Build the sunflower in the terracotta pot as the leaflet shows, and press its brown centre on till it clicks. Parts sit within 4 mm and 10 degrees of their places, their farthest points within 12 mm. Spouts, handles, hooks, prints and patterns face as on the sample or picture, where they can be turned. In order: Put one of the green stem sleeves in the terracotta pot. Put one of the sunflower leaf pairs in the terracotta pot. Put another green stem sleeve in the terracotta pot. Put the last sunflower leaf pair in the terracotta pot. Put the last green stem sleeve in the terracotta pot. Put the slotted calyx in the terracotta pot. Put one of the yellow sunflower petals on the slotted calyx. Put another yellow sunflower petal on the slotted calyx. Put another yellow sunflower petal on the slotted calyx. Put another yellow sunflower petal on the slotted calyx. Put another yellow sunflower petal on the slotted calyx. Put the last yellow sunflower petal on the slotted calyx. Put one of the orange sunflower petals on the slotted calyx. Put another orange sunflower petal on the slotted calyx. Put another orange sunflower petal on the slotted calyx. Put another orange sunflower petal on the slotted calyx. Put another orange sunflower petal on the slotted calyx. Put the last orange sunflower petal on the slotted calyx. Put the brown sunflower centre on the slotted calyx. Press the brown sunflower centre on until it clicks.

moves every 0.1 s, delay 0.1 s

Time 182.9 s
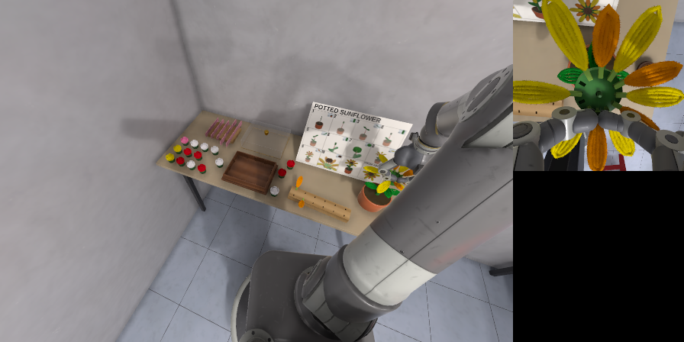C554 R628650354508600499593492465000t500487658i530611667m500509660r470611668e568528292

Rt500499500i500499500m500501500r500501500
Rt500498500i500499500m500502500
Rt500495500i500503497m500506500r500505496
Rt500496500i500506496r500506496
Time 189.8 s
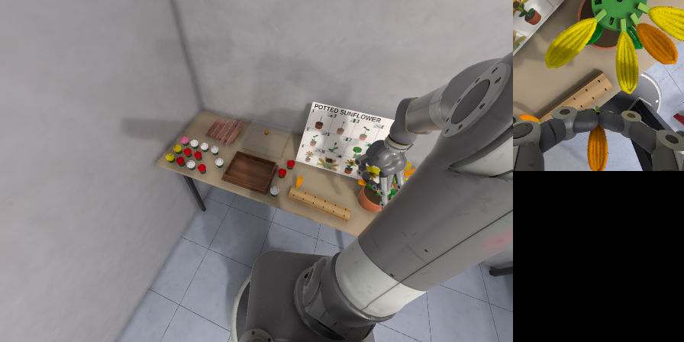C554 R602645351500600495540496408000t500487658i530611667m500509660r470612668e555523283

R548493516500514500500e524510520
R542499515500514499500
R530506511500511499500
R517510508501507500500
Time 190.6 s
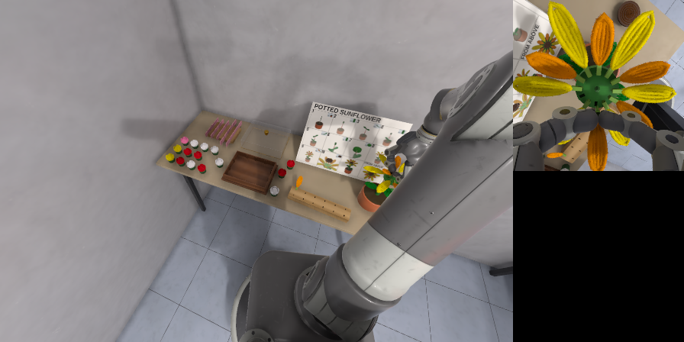C554 R625645359499600496516496401000t500487658i530611667m500509660r470612668e568530296

hold
hold
R500502501497501498500
R500504502494503496500
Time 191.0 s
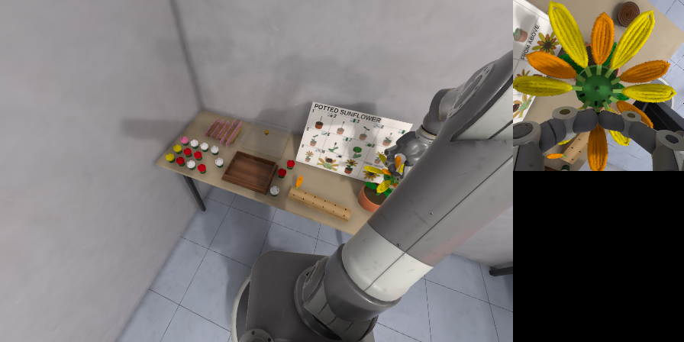C554 R625645359500600495515495401000t500487658i530611667m500509660r470612668e568530295

R499505503
R499504501
R500505499499500500500
R500506500
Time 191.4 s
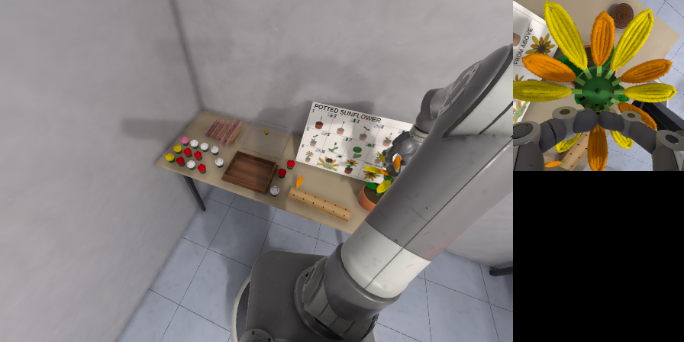C554 R625647359503599490513490401000t500487658i530611667m500509660r470612668e568531298

R500504501
hold
hold
R500500500
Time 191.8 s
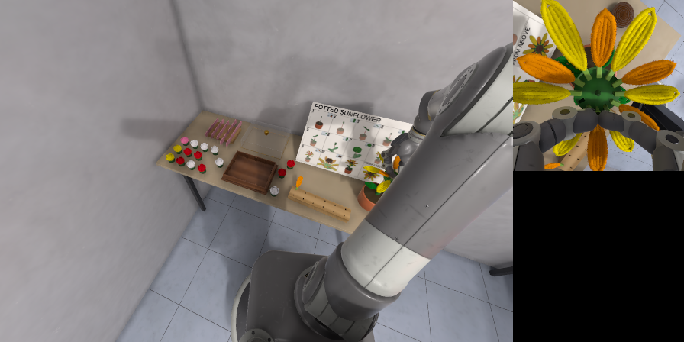C554 R625648359503599489513489401000t500487658i530611667m500509660r470612668e568531299

R500501500
R500502499500499500500
R500504499500497500500
R500503500
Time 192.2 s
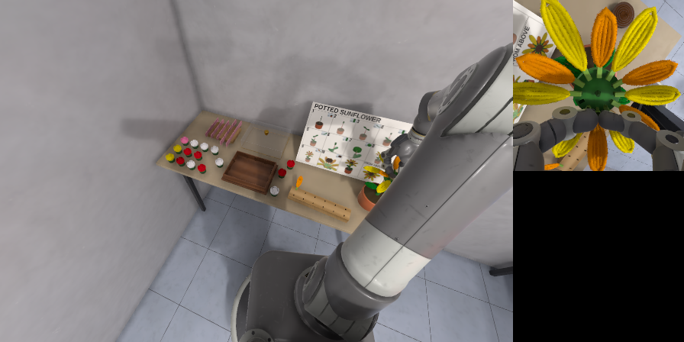C554 R625649359503599489514489402000t500487658i530611667m500509660r470612668e569531299

hold
R500500500
hold
hold
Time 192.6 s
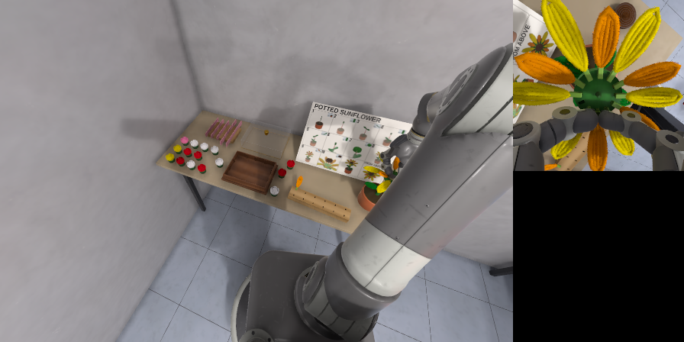C554 R625650359503599490515489402000t500487658i530611667m500509660r470612668e569531300

hold
hold
hold
hold
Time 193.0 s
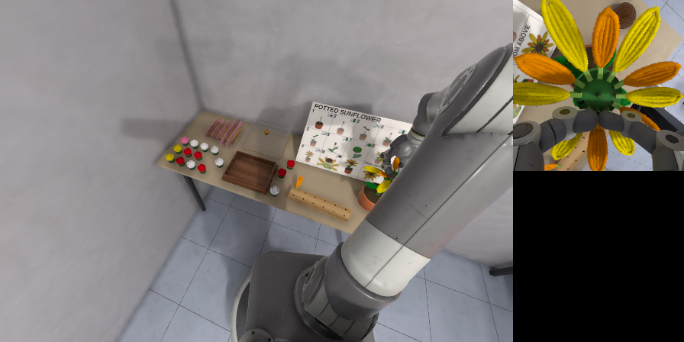C554 R625650359503599490515489402000t500487658i530611667m500509660r470612668e569531300

Rt500501499m500498499r500503498
Rt500501500m500499500r500501500
Rt500499500m500501500
Rt500497500m500503500
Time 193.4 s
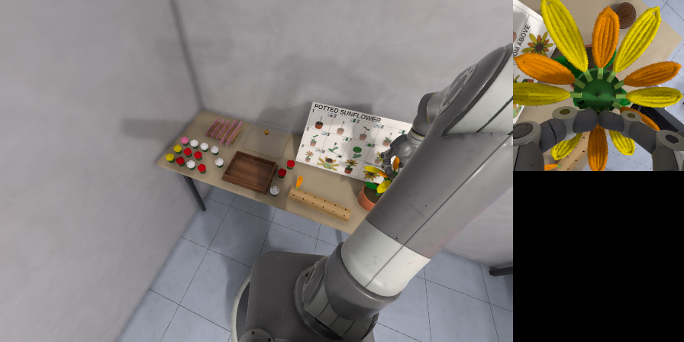C554 R625650359503599490515489402000t500487658i530611667m500510660r470612667e569531300

Rt500495500m500505500
hold
hold
Rt500498500
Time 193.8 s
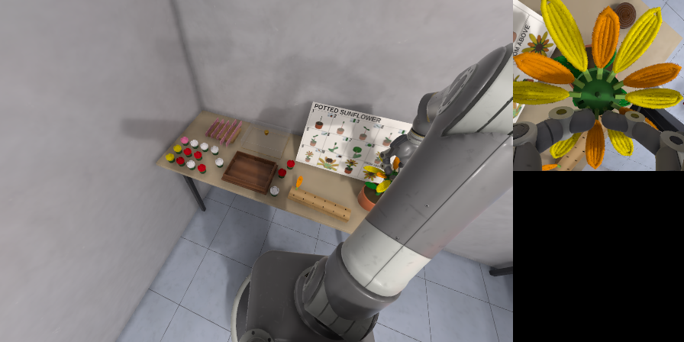C554 R625650359503599490515489402007t500483658i530611667m500514660r470612667e569531300

R500495500
R499485500
R491477502500498500500t500501500i500505497r500504498
R476474505500494500500t500501500i500509494r500508494
